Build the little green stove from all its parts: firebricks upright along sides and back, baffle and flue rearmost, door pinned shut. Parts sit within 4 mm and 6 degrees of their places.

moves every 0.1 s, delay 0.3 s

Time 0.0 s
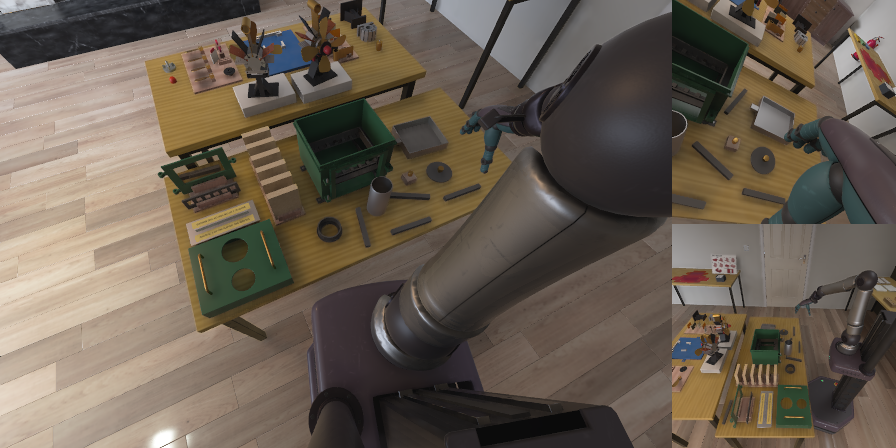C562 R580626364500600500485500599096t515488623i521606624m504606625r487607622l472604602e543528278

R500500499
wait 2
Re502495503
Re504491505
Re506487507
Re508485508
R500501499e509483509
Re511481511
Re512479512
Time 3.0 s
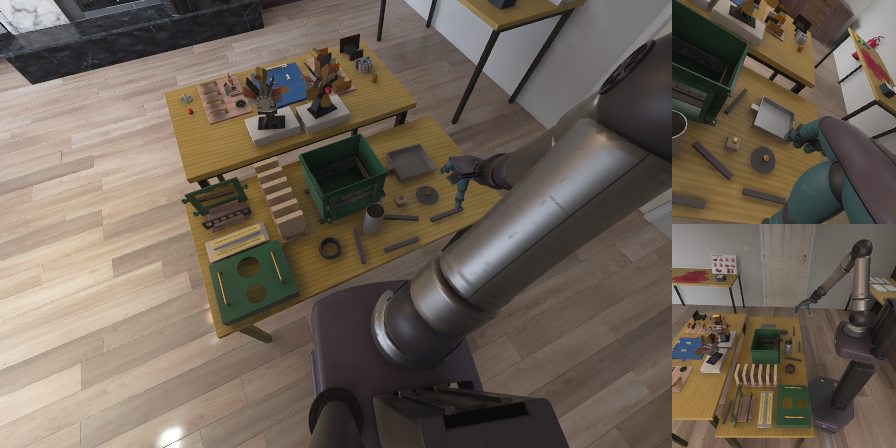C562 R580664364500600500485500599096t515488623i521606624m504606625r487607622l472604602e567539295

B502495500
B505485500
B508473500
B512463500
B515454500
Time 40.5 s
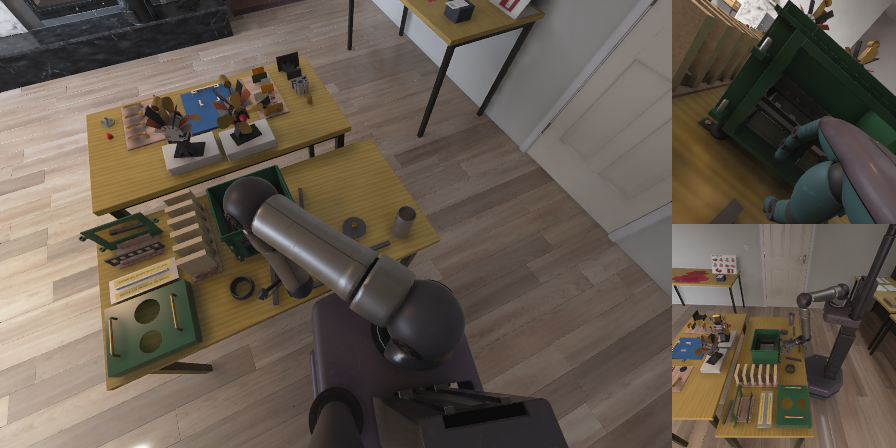C562 R446732340476590535449457575040t515519624i523574626m507575626r490540566l479539559e463612316

R488449481
R481439486
R478435487
R477436488
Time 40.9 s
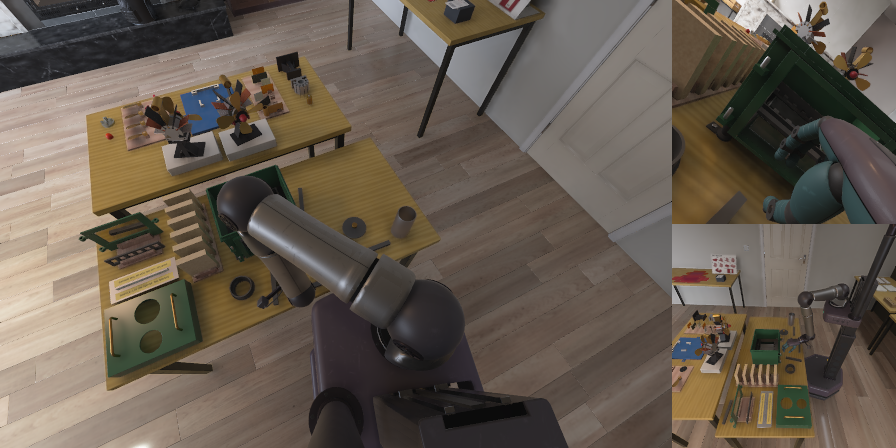C562 R447726333476590535449457575040t515519624i523574626m506574625r490540566l479539559e462607314

R479439488
R483449491
R488461493
R494476495
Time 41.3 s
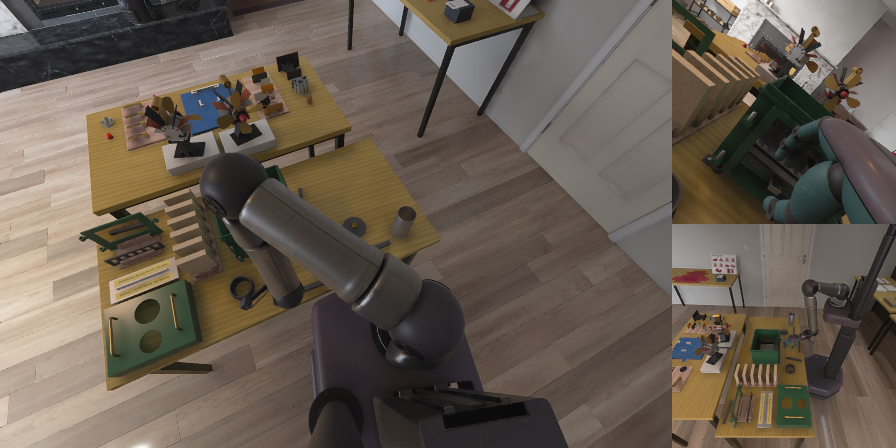C562 R441707329476590535449457575040t515519624i523574626m506574625r490540566l479539559e464587310

R497487497
hold
hold
hold
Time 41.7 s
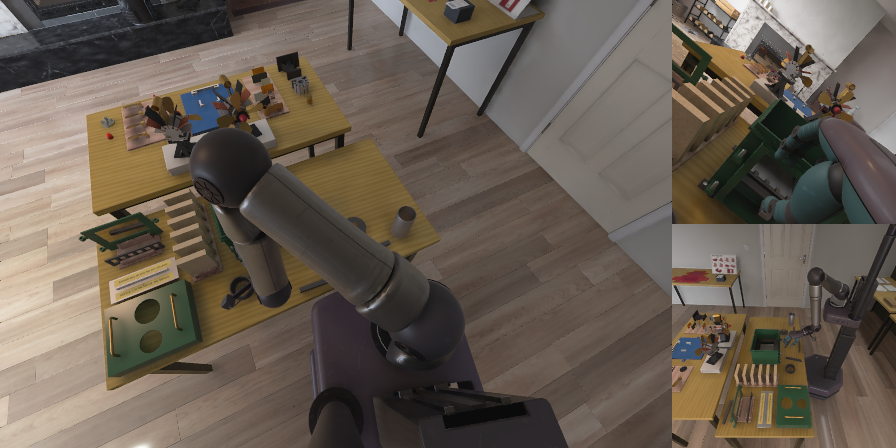C562 R436693326476590535449457575040t515519624i523574626m506574625r490540566l479539559e469573305

hold
B499504500
B497510500
B494517500
B491524500
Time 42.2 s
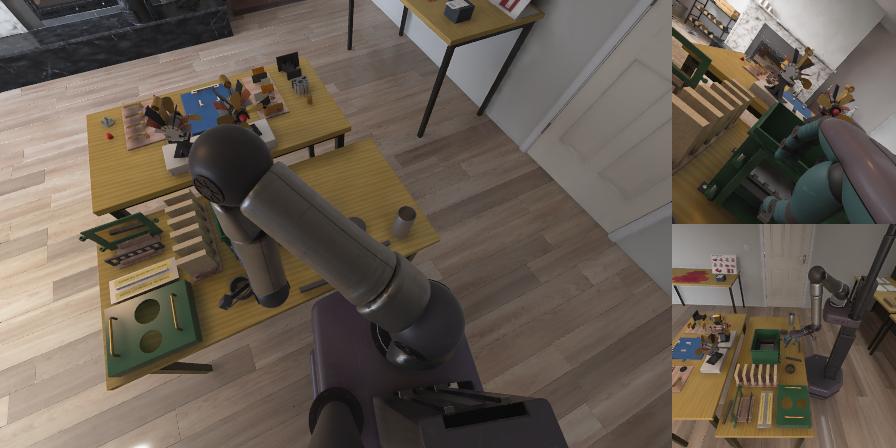C562 R436692326476590535449457575040t515519624i523574626m506574625r490540566l479539559e469572305

B489532500
B487538500
B485544500
B483549500
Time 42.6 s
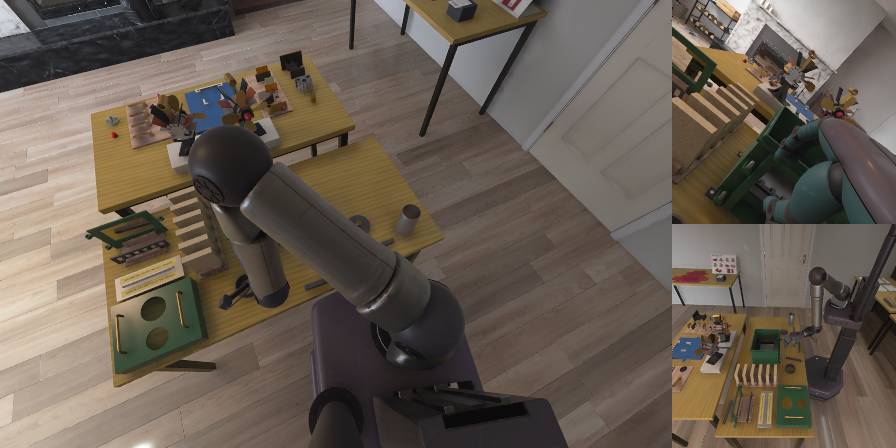C562 R435692326476590535449457575040t515519624i523574626m506574625r490540566l479539559e469572304

B482554500
B480558500
B479562500
B478565500
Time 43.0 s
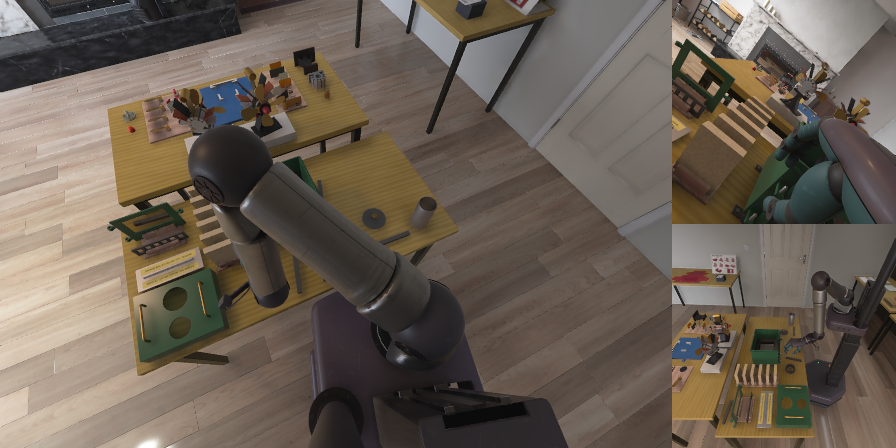C562 R435692326476590535449457575040t515519624i523574626m506574625r490540566l479539559e469572305

B477567501
B476568501
B476569500
B477569500
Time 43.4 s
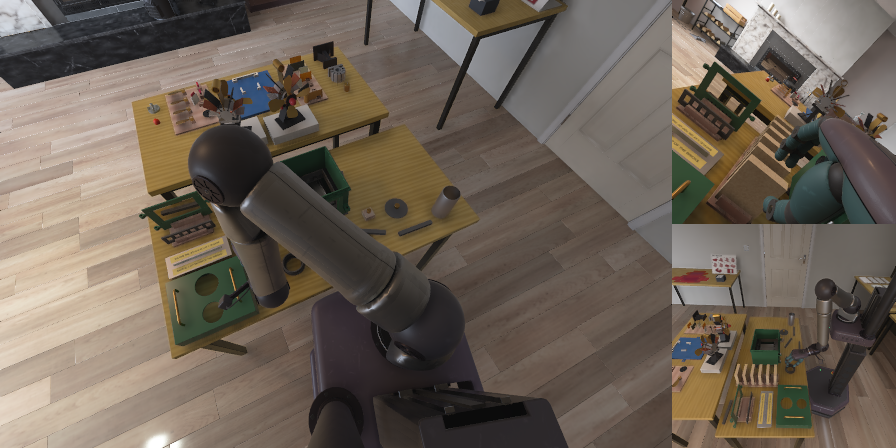C562 R435692326476590535449457575040t515519624i523574626m506574625r490540566l479539559e469572305

B477569500
B477567500
B478564500
B479561500
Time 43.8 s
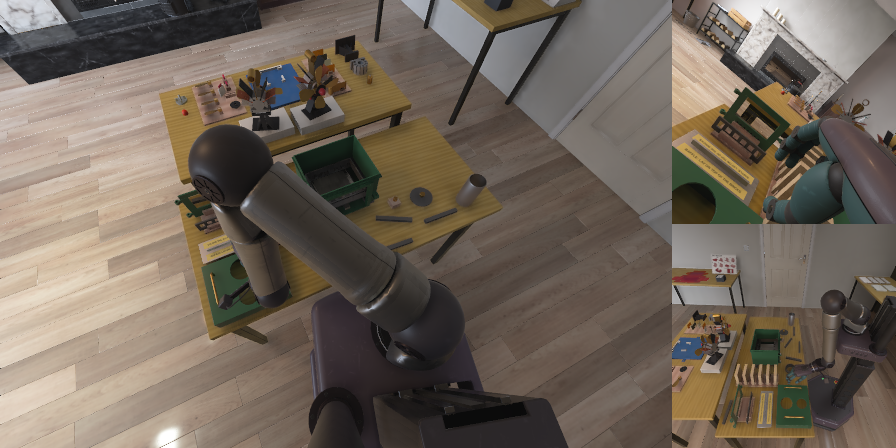C562 R436692326476590535449457575040t515519624i523574626m506574625r490540566l479539559e469572305

B480557500
B482553500
B484548500
B486542500
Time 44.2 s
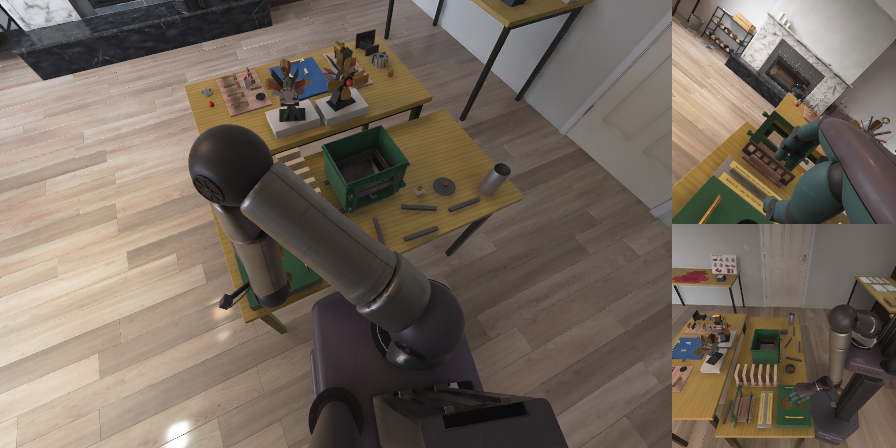C562 R436692326476590535449457575040t515519624i523574626m506574625r490540566l479539559e470572305

B487536500
B490530500
B492523500
B495515500
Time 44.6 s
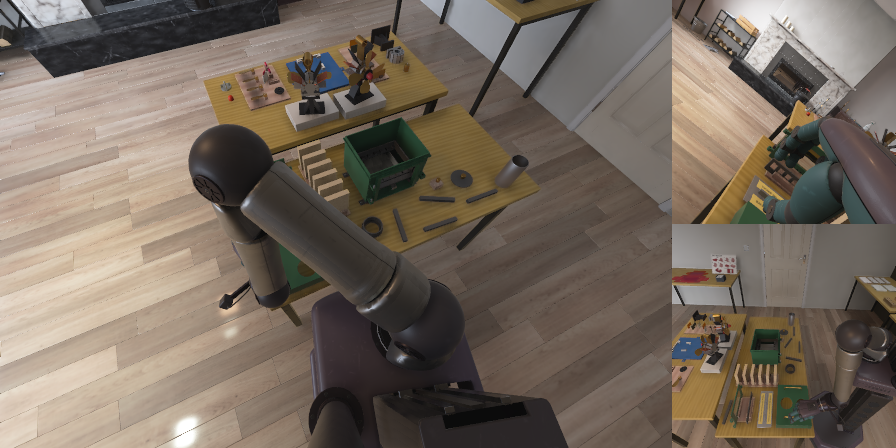C562 R436692326476590535449457575040t515519624i523574626m506574625r490540566l479539559e470571305

B497508500
hold
hold
hold
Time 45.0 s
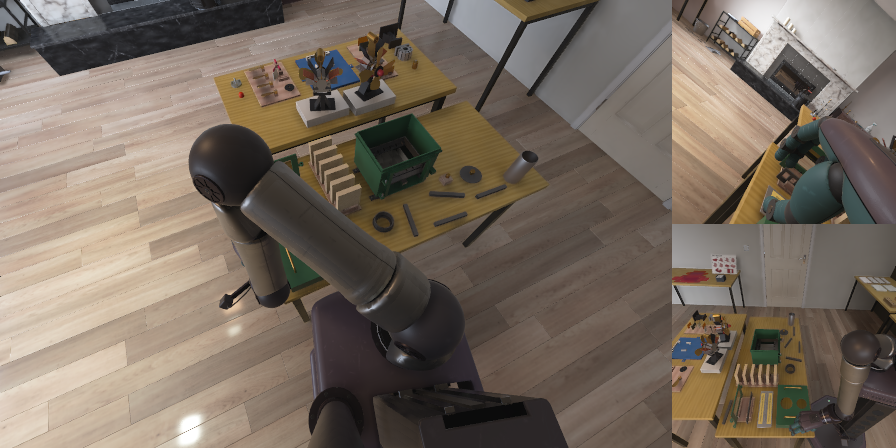C562 R436692326476590535449457575040t515519624i523574626m506574625r490540566l479539559e470571305

hold
hold
R501490505498500500500t500512500i500488500m500488500
R502481515496501500500t501506499i500497499m500498499
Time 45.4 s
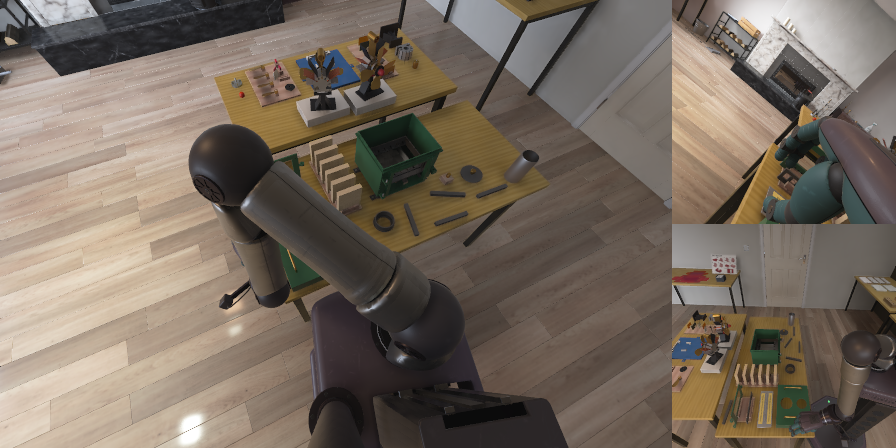C562 R436692326476590535449457575040t515519624i523574626m506574625r490540566l479539559e469572305

R504475533494502499500t500504500i500495500m500497500
R505475551492502499500t500504500i500495500m500495500
R505480565490502499500t500503500i500495500m500496500
R506486573490502499500t500504500i500496500m500495500
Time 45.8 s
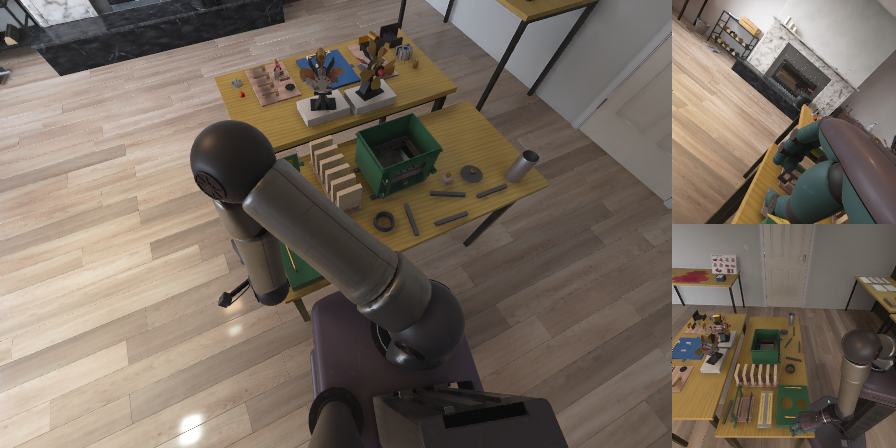C562 R436689328476591533449459576027t515527624i524568625m506568625r490540566l479539559e474566306

R506492577490502499500t501506499i500496499m500498499r500500499
R507496578490502499500t501513496i499493498m500494498r500500497l500500498
R507499579491502500500t500502499i500498499m500499499r499500500l501500500
R507502578491502500500t500506498i500497499m500496499r500500499l500500499
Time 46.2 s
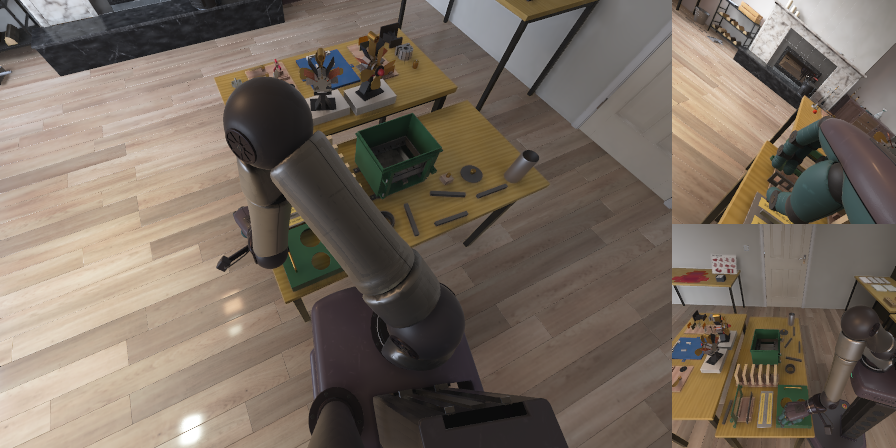C562 R436684344478594526450467580020t515529624i524563626m506564625r490540566l479539559e484560312

R507506578491503500500t499496502i500502501m500501501r500500501l500500501
R507508577491502499500t500504499i500498500m500498500r500500499l500500499
R507511577491502499500t499494502i500504501m500503502r500500501l500500501
R507513577491502500500m500502501
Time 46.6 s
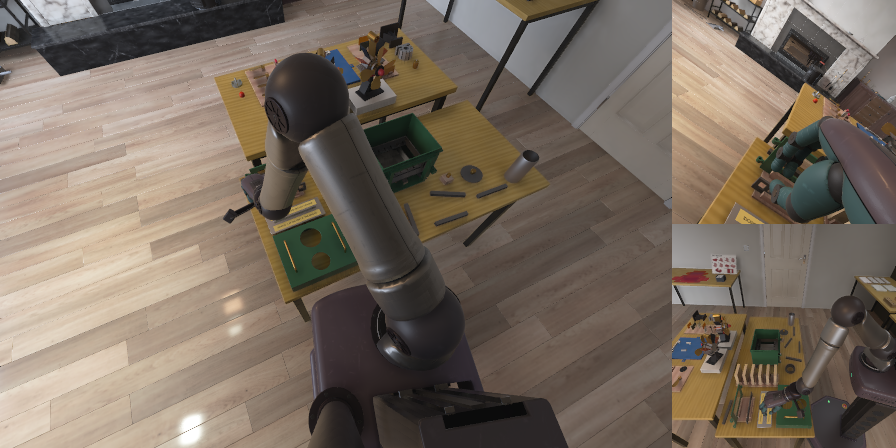C562 R438684371479597515452477585007t516537622i523558624m506560624r490540565l479539559e496562324

R507516576491503500500t500494502
R507520574491503500500r500500501
R506525570491503500500
R506529563491502500500
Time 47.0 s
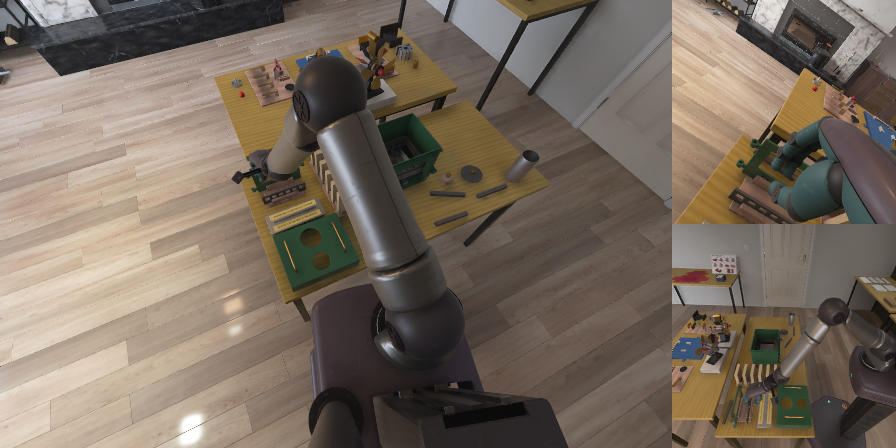C562 R439688392481598506453485587013t515534624i523561625m506562625r490540565l479539559e500568332

R505530548492502500500
R504528532494502501500
R502519516
hold
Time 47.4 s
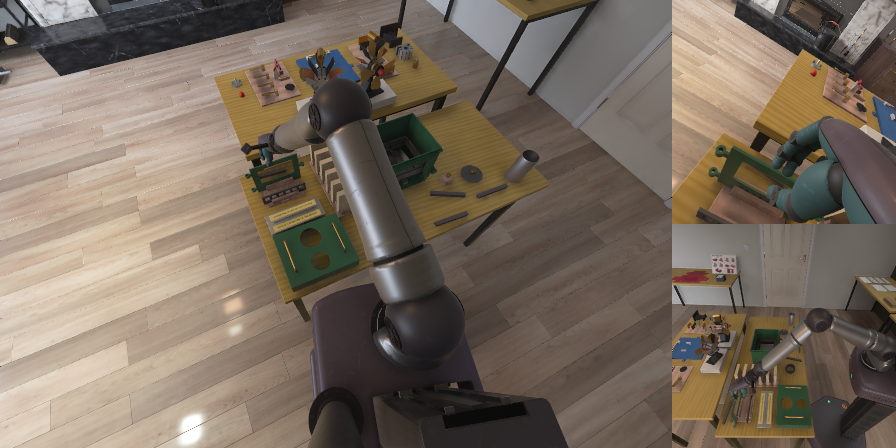C562 R440695414481598496456495590016t515531625i523562625m506562625r490540566l478539560e503584342

R502503502500500500500
hold
hold
R501499499
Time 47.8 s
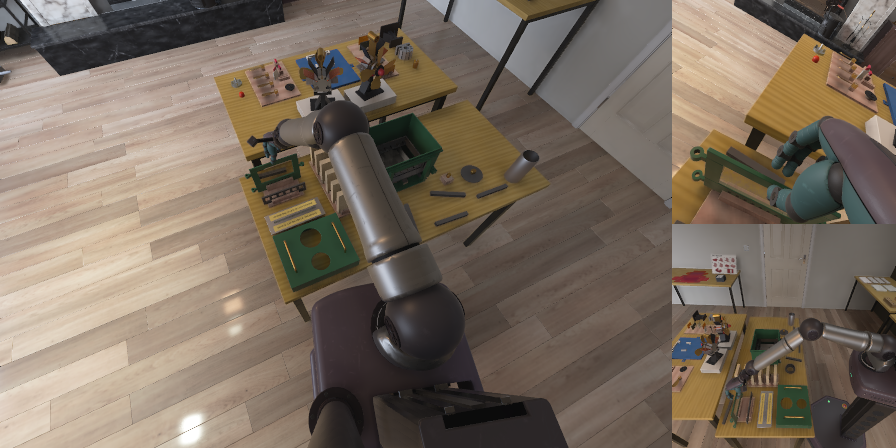C562 R441703422481598491457500590016t515531625i523562625m506562625r490540566l478539560e504597346

R501500499
R500504499
R500509499
R500513499
R501514500
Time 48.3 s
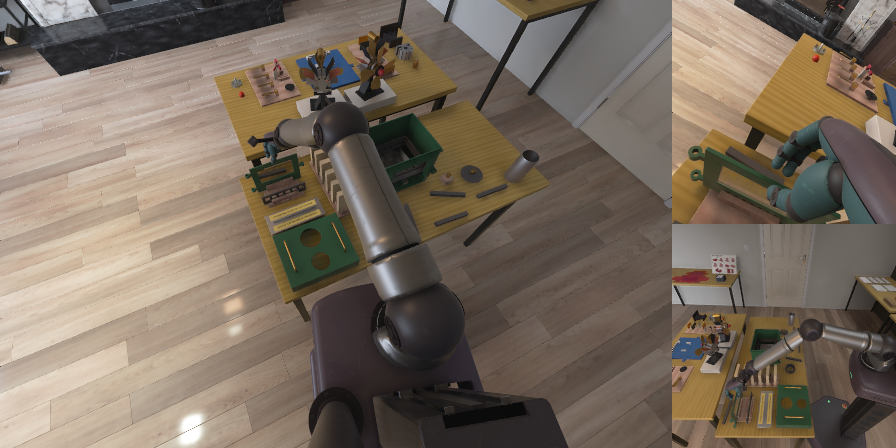C562 R441703422481598491457500590016t515531625i523562625m506562625r490540566l478539560e503597346

R501514500
R501513499
R501509499
hold
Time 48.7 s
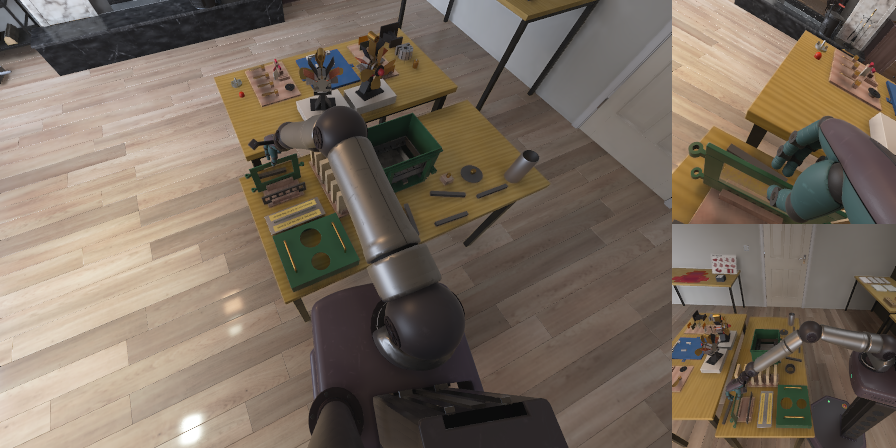C562 R440706422481598491457500590016t515531625i523562625m506562625r490540566l478539560e503600347

hold
hold
hold
Rt500506500i500496500m500495500
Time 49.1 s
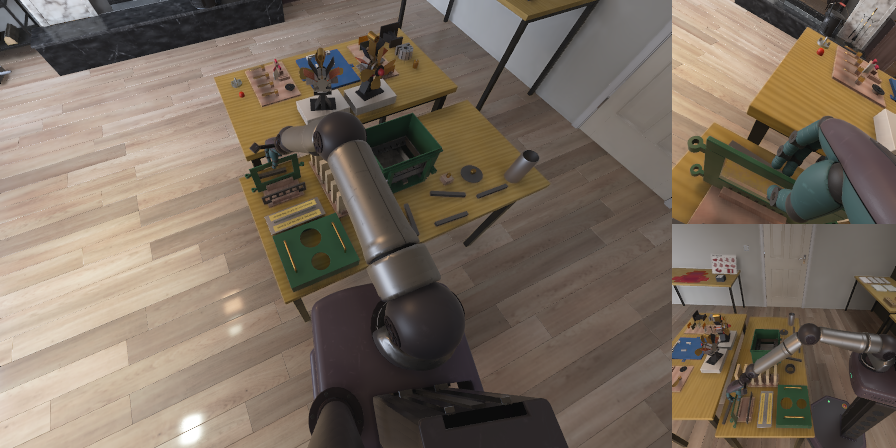C562 R440710422481598491457500590016t515531625i523562625m506562625r490540566l478539560e503603347

hold
R501499499t500506500i500495500m500495500
Rt500506500i500495500m500495500
Rt500505500i500495500m500495500
Rt500501500i500495500m500500499
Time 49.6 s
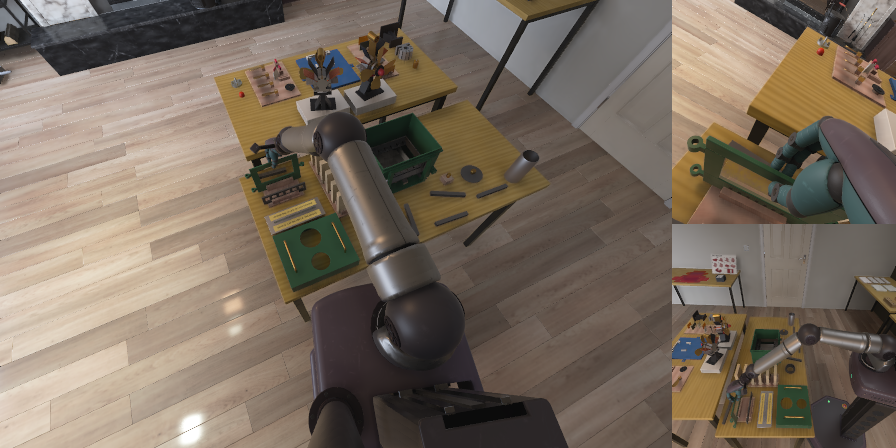C562 R440710423481598491457500590007t515536625i523559625m506558625r490540566l478539560e503603347

Rt500507498i500498499m500498499
Rt501515495i499496498m500495497r500500498l500500498
Rt502522491i498492496m499491496r500500497l501500497
Rt502522491i498490496m499490495r500500497
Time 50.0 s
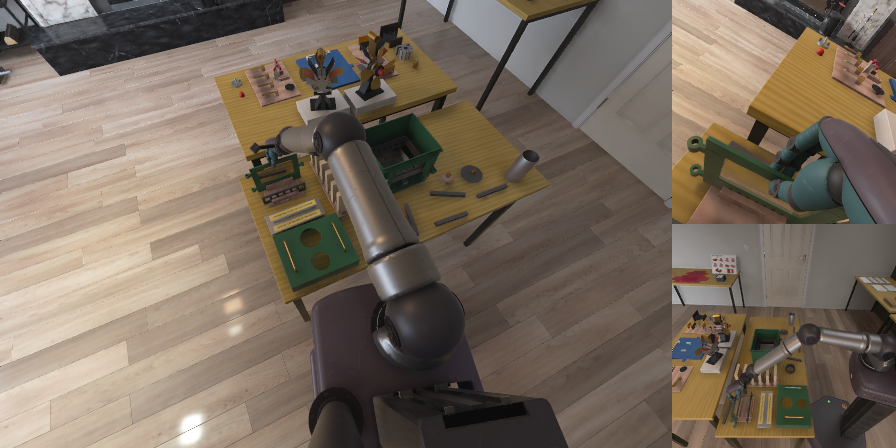C562 R440710423481598491457500590003t515537626i524555626m506556625r490540566l478539560e503603347

Rr500500497l501501497
Rm500489495r500500497
R501495499r500500497l500500498
R501488499r500500497l500500498
